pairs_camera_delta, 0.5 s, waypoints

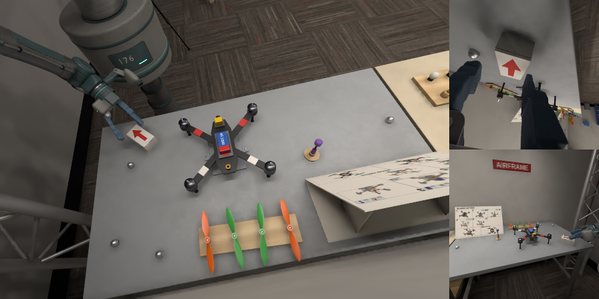R -324 -98 790, 68 65 35, 58 -76 30, 73. Base. Camera 684, -12 -45 -89

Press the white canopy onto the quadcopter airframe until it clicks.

position x=+22 y=+26 z=+24 rotation rx=+0.1 ry=+0.2 rz=+0.4 | base forward=+0 left=+0 turn_left=+0.0
